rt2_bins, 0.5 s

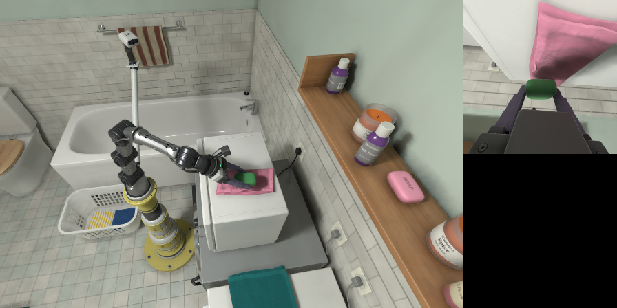R 525 -215 1263, 77 6 -64, -7 100 1, 51. Camera 446 -668 1953, 4 64 -77, 100 -6 1

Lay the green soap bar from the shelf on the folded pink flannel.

0 132 151 105 128 133 126 112
